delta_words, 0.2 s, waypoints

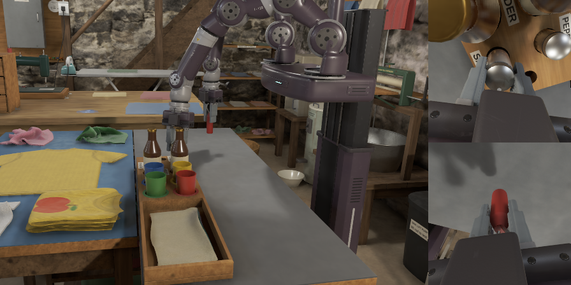R -5 360 1582, 0 100 0, -68 0 74, 25. L -113 391 1261, -5 98 -17, -95 0 32, 36. Base. Camera 486, 1 28 96, 100 -3 0

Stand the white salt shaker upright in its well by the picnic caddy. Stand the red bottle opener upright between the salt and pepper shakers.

R right 0 close 5 L right 1 down 5 tipaway 0 close 5 B500500500
